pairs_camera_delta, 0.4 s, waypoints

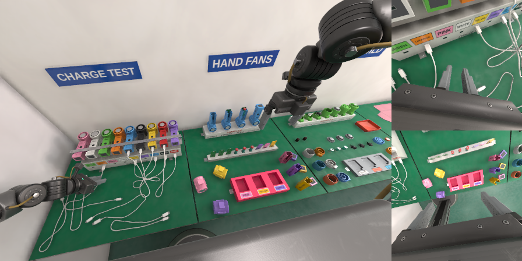R 288 -26 498, 0 65 76, 98 -14 12, 110. L -505 261 756, 26 14 96, 90 34 -29, 24. Base. Camera 839, 0 -65 -76

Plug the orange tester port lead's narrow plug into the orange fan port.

R: position x=+0 y=+0 z=+0 | L: position x=+43 y=+38 z=-26 rotation rx=+1.1 ry=+21.2 rz=+22.7 | base forward=+0 left=+0 turn_left=+0.0
